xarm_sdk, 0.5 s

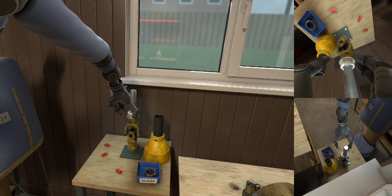R 628 179 977, 20 44 -88, -81 58 10, 74, tips 0 -49 176, 15 47 178, -15 47 178. Base. Camera 768 -661 1340, -5 95 -31, 100 7 4
arm.set_servo_cartesian([628.5, 178.9, 977.1, 173.3, 28.0, -129.0])
arm.set_gripper_position(411)
arm.move_thumb(0.0, -49.1, 176.3)
arm.move_index(15.2, 47.0, 178.0)
arm.move_middle(-15.2, 47.2, 178.1)
base.move(0.0, 0.0, 0.0)

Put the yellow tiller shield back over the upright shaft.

arm.set_servo_cartesian([728.1, 157.5, 1007.7, 177.4, 26.8, -131.6])
arm.set_gripper_position(416)
arm.move_thumb(0.0, -49.1, 176.4)
arm.move_index(15.2, 47.3, 178.1)
arm.move_middle(-15.2, 47.6, 178.1)
base.move(-0.1, 0.0, 0.0)
